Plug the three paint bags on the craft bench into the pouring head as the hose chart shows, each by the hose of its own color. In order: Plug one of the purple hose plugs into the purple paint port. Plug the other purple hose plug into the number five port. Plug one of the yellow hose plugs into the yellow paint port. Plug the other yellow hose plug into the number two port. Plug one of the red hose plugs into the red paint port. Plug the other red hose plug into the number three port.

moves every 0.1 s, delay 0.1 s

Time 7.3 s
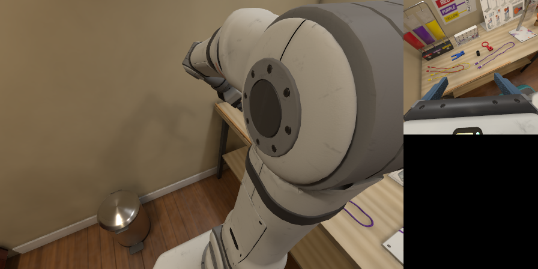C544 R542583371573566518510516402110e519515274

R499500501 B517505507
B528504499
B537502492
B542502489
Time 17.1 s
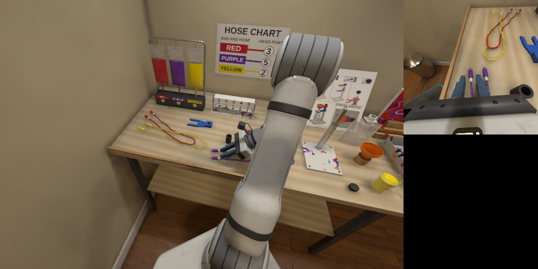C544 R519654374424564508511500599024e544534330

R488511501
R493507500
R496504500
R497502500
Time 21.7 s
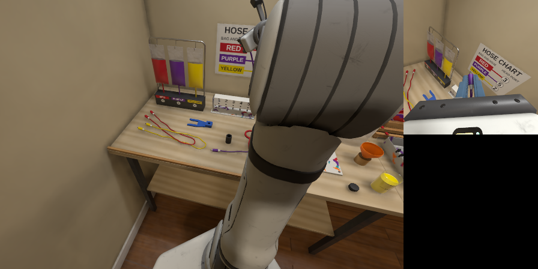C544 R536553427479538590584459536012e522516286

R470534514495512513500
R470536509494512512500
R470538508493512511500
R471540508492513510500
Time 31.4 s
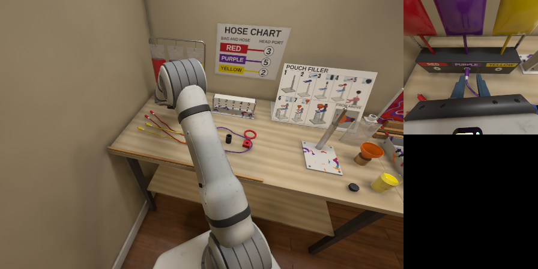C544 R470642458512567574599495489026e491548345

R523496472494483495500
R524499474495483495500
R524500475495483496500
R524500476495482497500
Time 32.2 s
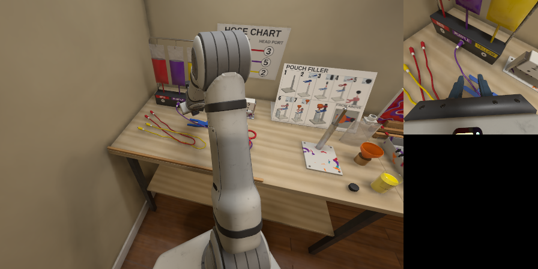C544 R489641435482576563589486542032e510532331

R523500475498482499500
R522500475498481499500
R522500475498481500500
R523500474498482501500
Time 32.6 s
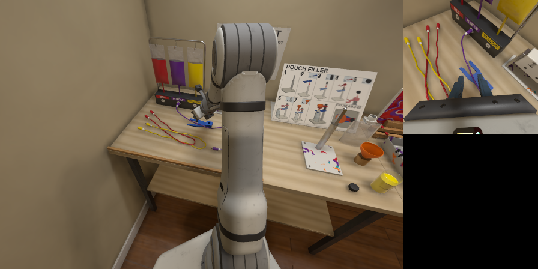C544 R498640425468577555576487563032e516529327

R524499474499482501500
R524499474499482502500
R525499472499482503500
R527498471500481503500
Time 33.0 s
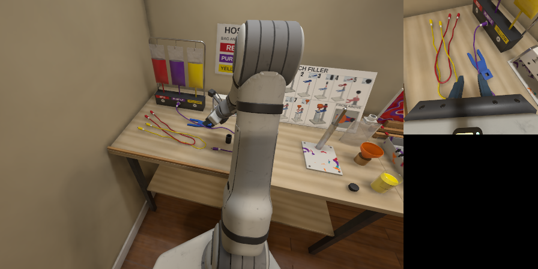C544 R509640411450577541554490584032e527527324

R529498469500481504500
R530499468500482505500
R532501465499484506500
R532504464498485508500
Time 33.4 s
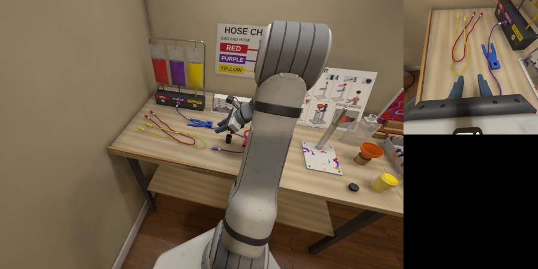C544 R522639397436572526530492595032e537528323

R524512471497487508500
R513520481496490507500
R503522490496493505500
R499519496498496503500
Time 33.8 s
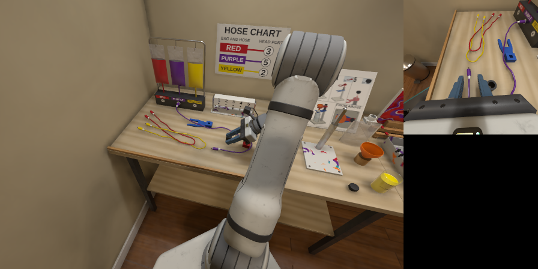C544 R529645387426566514516498599032e544533327

R498511499499498501500
hold
hold
hold
hold
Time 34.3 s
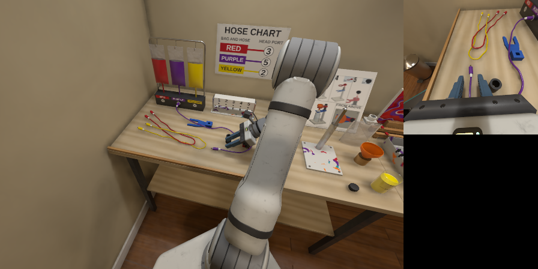C544 R528649387424564511514500599032e547536331

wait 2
R492506501
R484512502
R481515502
R482515502500501500500
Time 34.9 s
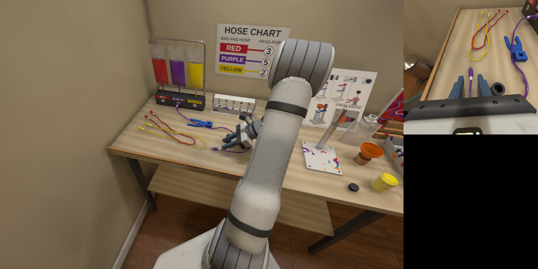C544 R523653388424564510514500599032e545538334

R485513502
R489510501500500500494
R493507501
R494505501500500500490
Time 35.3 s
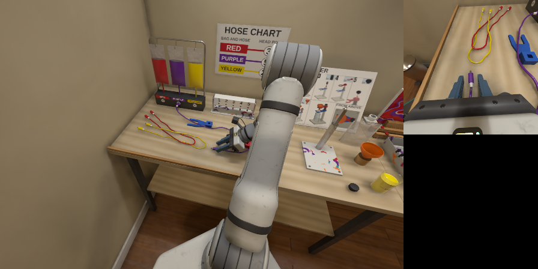C544 R517658388424564511514500599026e543540338

R495503501
R497502500
hold
hold
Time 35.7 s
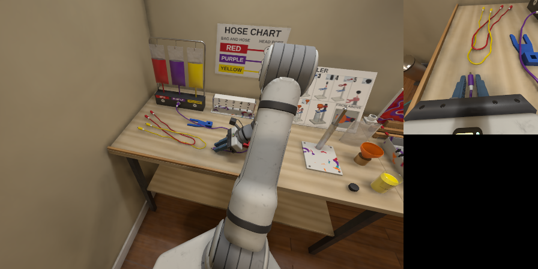C544 R516659389424564511514500599022e543541338

R500500500500500500478
hold
hold
hold
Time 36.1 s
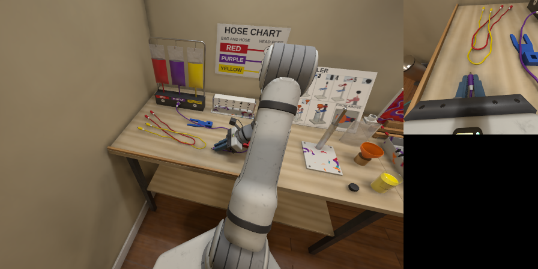C544 R516659389424564511514500599012e543541339

hold
hold
R505492500
R511484500
R519477501
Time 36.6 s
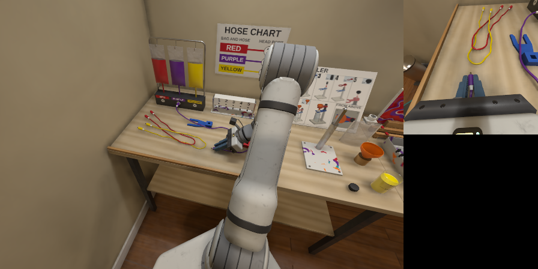C544 R517657389424564511514500599012e543539336

R526474501
R538477502
R547484502
R551494502
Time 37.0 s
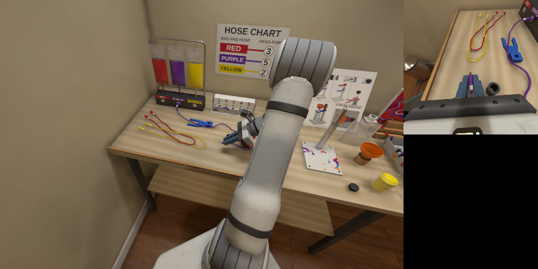C544 R531647389424564511514500599012e549537331

R552501502500501500500
R550504503500504501500
R547505504499508501500
R541504505499513501500
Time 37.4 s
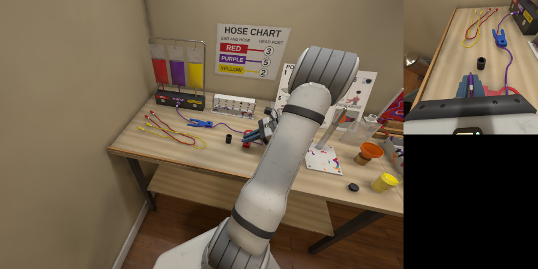C544 R553647390424563514519501598012e561542331

R536503505499517501500
R532502506499518502500
R529503508498518502500
R525503512498518502500
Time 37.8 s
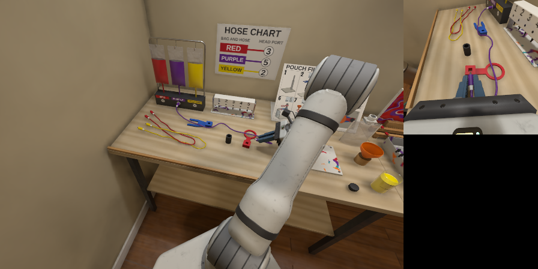C544 R569648392428562531542503591012e568544328

R521502516499518502500
R511502521499518502500
R500502524499519502500
R491501523499519502500
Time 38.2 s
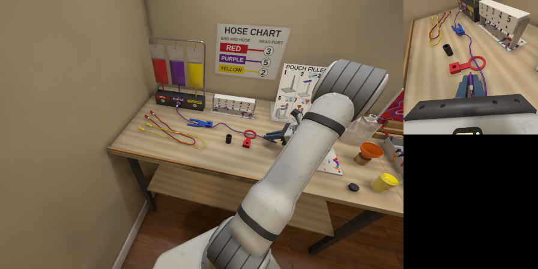C544 R576649400437561548565507576012e568545328

R487500520499518502500
R485499519499518502500
R484500518499518502500
R484499516499518502500
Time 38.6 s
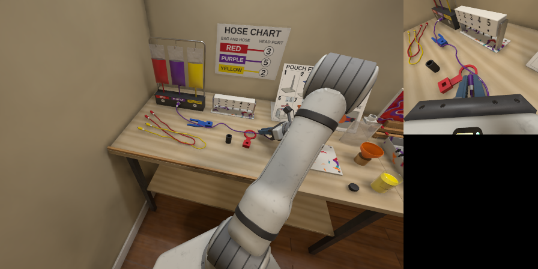C544 R571650409450560563583511555012e561541328

R485500516498518502500
R484499516498518502500
R484500516499518502500
R483499516499518502500
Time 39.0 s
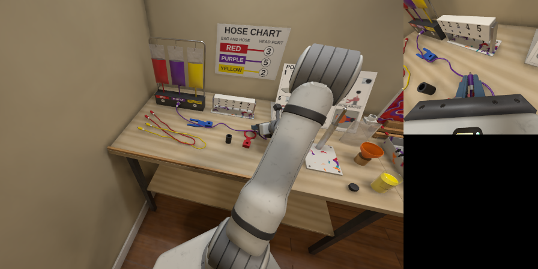C544 R565650416465561571593515533012e555538329

R483499517499518502500
R482498518499518502500
R484496517499518502500
R490488513499518502500
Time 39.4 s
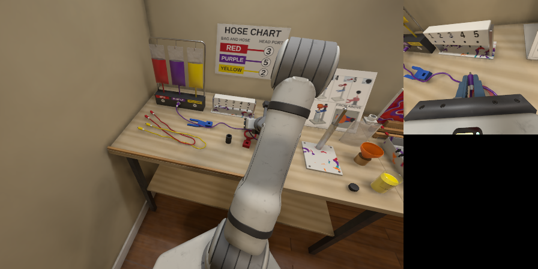C544 R557649424486561578598518503012e542535332

R498481510498517502500
R507482512498515502500
R512487516499512501500
R511494519500507501500
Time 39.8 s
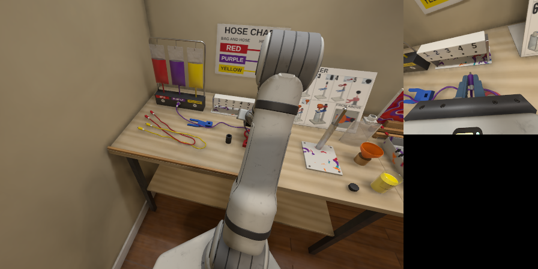C544 R557643429502563578596520481012e537532330

R507499518
R504501512
R502500504
hold
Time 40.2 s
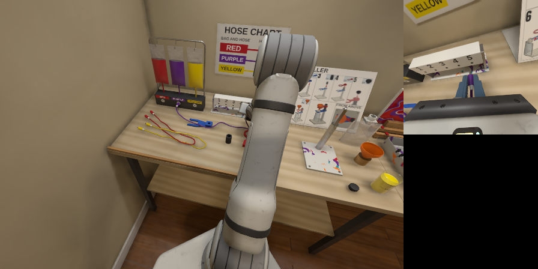C544 R560642436506563577595521475012e537534332

hold
hold
hold
hold
R502500504500501499500
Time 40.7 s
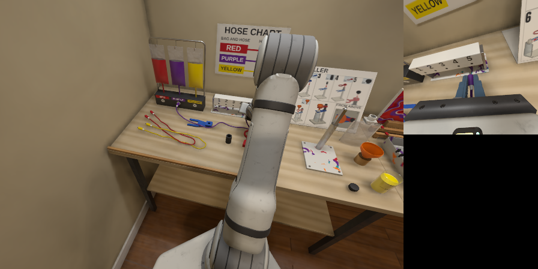C544 R560642436506563577595521475012e537534333

R505501509
R505502511500501500500
R505501510
R503500508
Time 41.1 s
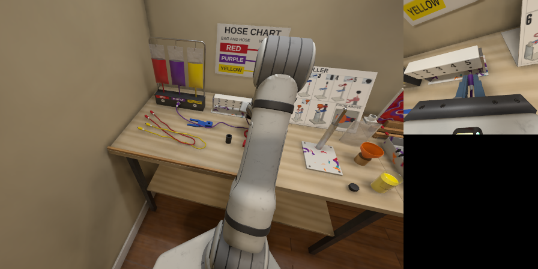C544 R562643440507563577594521474012e538537335

R503499507
R502500507
R502500507
R502500507
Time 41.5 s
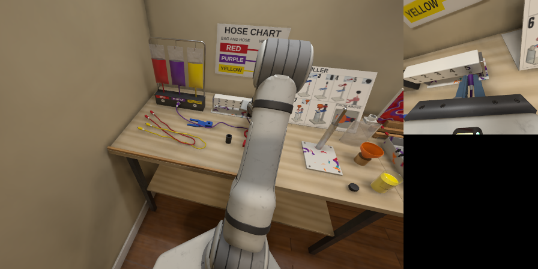C544 R563643443507563577594521474012e538538337

R502500509
R503500510
R503499510
R502500508
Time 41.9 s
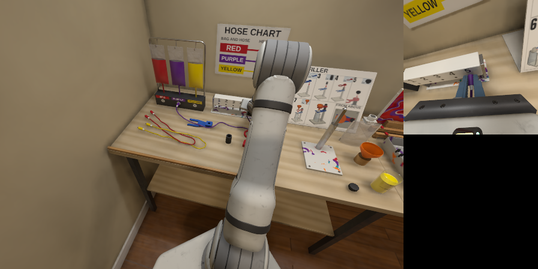C544 R564643445507564577594521474012e539539338

R502499507502501499500
hold
hold
R501500504
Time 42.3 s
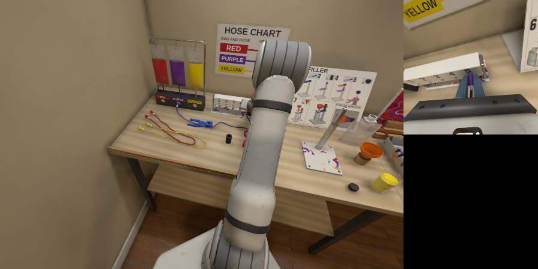C544 R564643445508564577594520473012e538539338

R501500502
R500500500
R500500498
hold
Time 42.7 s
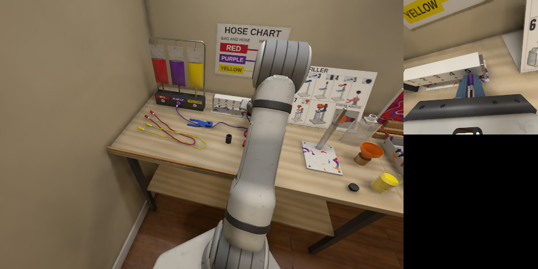C544 R563643444508563577594520474012e538538337

hold
R500500499499500500514
R500500500
hold
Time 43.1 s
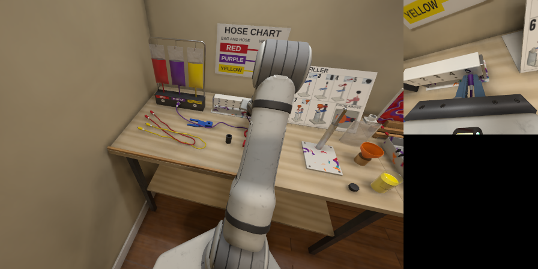C544 R564643444508563577594520473022e538538338

R500499500
hold
hold
hold
R499491493
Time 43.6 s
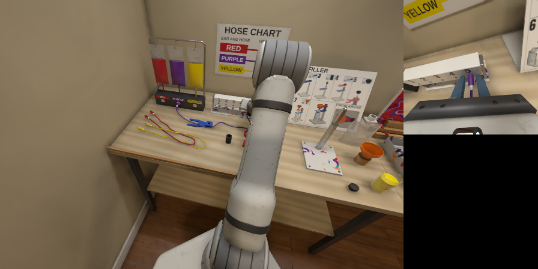C544 R563643444508563577594520473026e538538337

R495482485500499500500
R482476480501496500500
R468479480501491499500
R455487486501487498500
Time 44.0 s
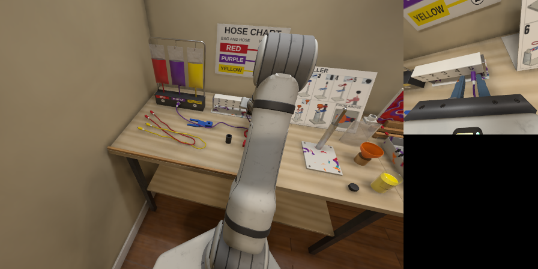C544 R558635438505562578595520478026e534531328

R447495492501485498506
R445501496501483498500
R446503496501482498500
R448502497501481498500
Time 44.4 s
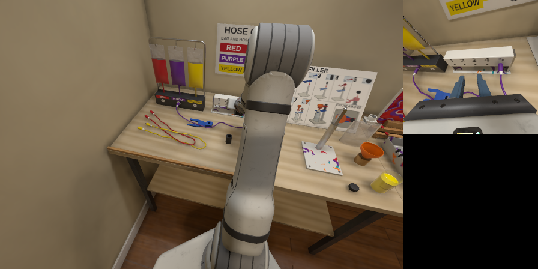C544 R536633435489561578599517501032e528529326

R450502497501481498500
R452502497501482498500
R453502496501482498500
R454502496501481498500
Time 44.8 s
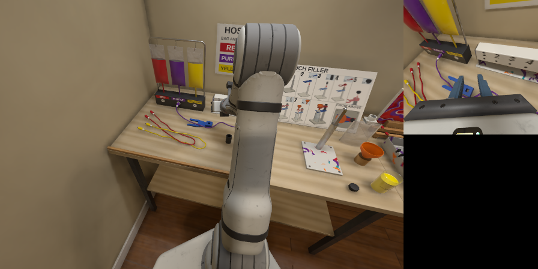C544 R517634434472561574596513525032e525529327

R455503496501481498500
R455502496502482498500
R455502496502482498500
R455502496501482498500
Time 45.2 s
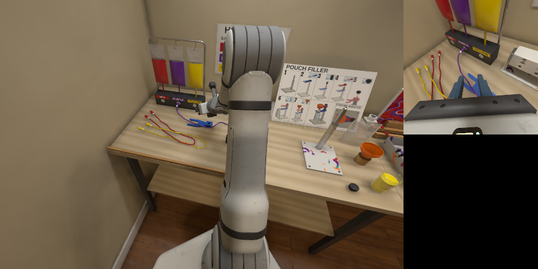C544 R496635432455561565586509550032e520531330

R454502496501482498500
R453502495501482498500
R453502495501482498500
R452502495501482498500
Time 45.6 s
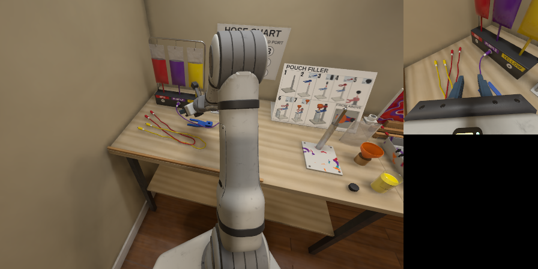C544 R476636431441562552569505572032e515534334

R450502494502482498500
R448505494502482498500
R450510496501484498500
R459517497501487498500
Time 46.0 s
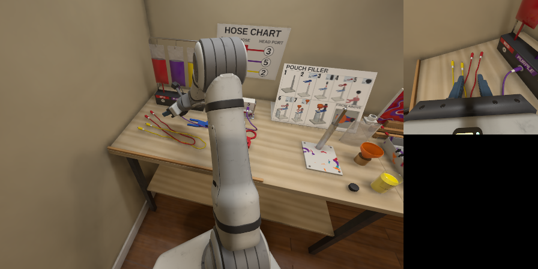C544 R451638429430563534545501589032e504540341

R470521498501490499500
R483521500500493500500
R491518501
R497510500
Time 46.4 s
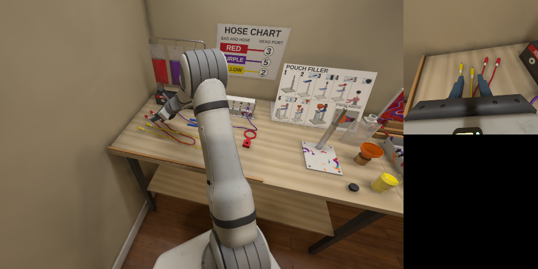C544 R440646428428564525533500595032e500546346

hold
R501500500
hold
hold
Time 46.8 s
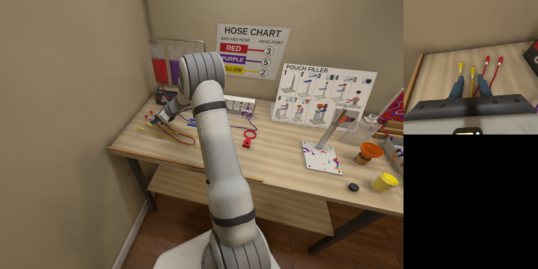C544 R440649428427564525532500595032e499548348

hold
hold
R493507503500499500503
R487513507
R484516508
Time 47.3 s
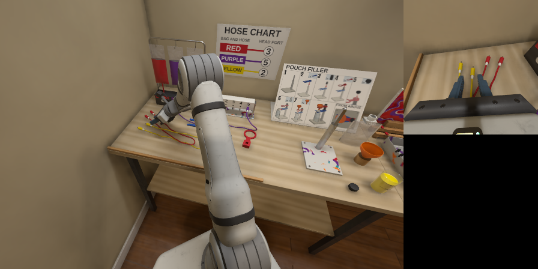C544 R437652430427564524531500595032e498551350

R485515507
R487513505
R490511504501500500492
R493506503
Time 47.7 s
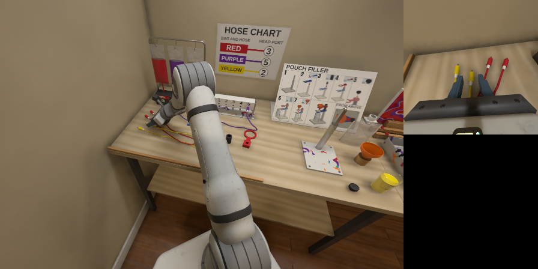C544 R432657432427564524531500595035e495555352

R495503503
R497502504
R499502504
R500501504
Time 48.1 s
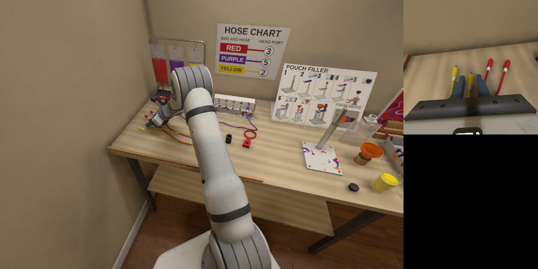C544 R430659434427564524531500595027e493558354

R501500503
hold
hold
R500499500
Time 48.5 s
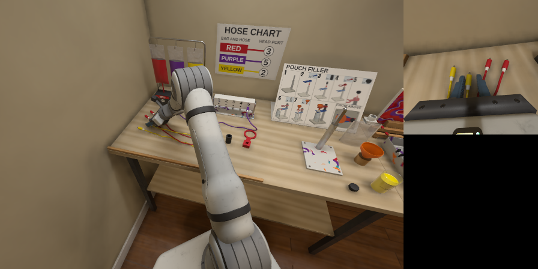C544 R430659435427564524531500595027e493559355

hold
hold
hold
hold
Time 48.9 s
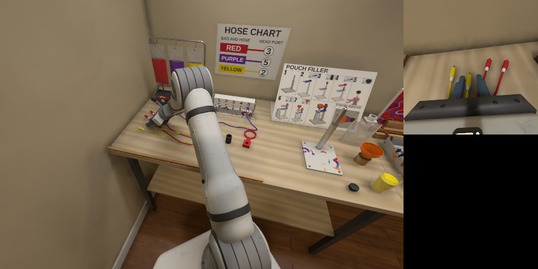C544 R430659435427564524531500595027e493559355

R499500497499501500500
R499501495499501500473
R499500496
hold
hold
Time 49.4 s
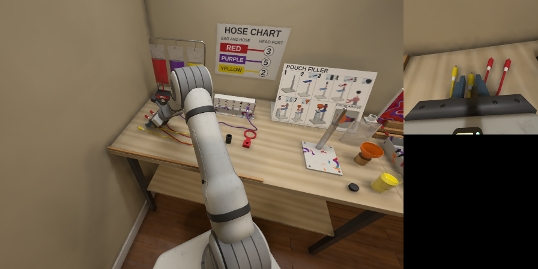C544 R429659434427564524532500595020e493558354

hold
hold
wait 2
R504493501
R508485503500501500500
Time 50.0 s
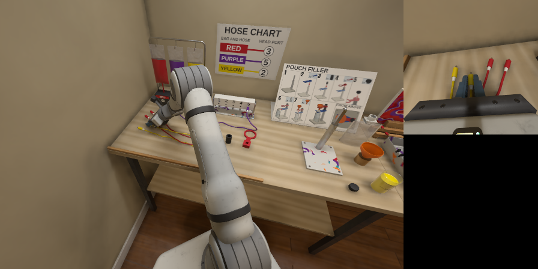C544 R429659434427564524532500595013e493558354

R512480504500505499500
R514480506499510498500
R518482507498514497500
R521485507498516496500
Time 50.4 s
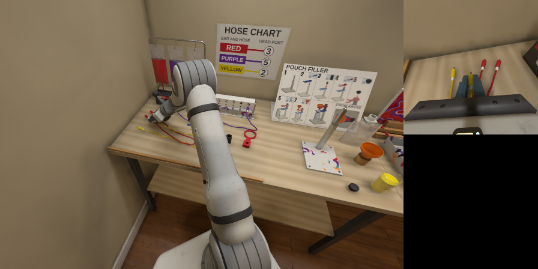C544 R435651436432566531542501591013e496550349

R522488507498517496500
R522492507497517497500
R523496507497517497500
R523498506498518497500
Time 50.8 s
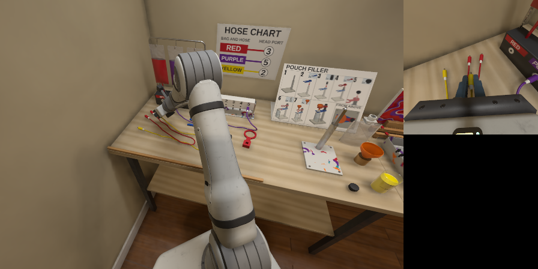C544 R445647439445571544564502577013e498545344

R522500505498518498500
R522501505499518498500
R522502506499518498500
R522501505499518498500
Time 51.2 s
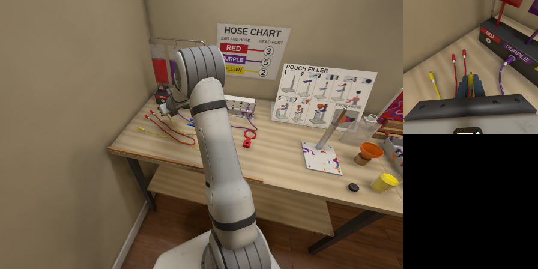C544 R455647441461574555582501557013e498542341

R522501505500517499500
R522502505500517499500
R523502505501518499500
R523501505501518499500
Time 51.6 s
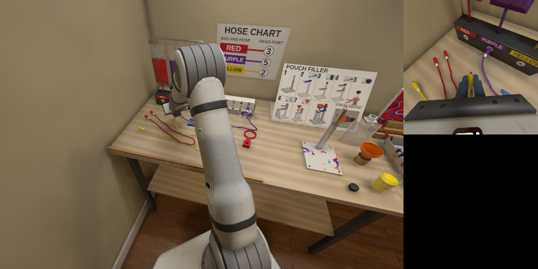C544 R465647444478574563594500534013e498541340

R523502505502518499500
R523502505503518499500
R523502506504517500500
R524503508504517500500
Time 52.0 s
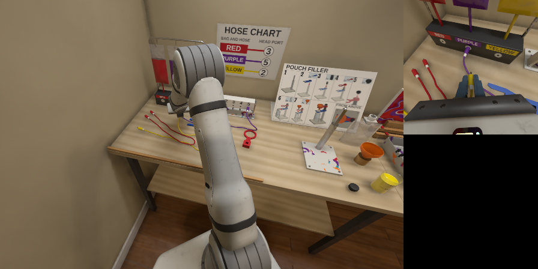C544 R474648446494573568599498510013e497541340

R524504511505517500500
R523504513505516500500
R519505514505514500500
R515506516505512500500
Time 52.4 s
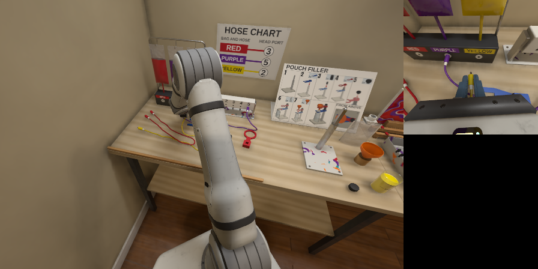C544 R484650450512568572599499485013e497545344

R510508516503507500500
R507507515
R504503509
R501501502501500500500
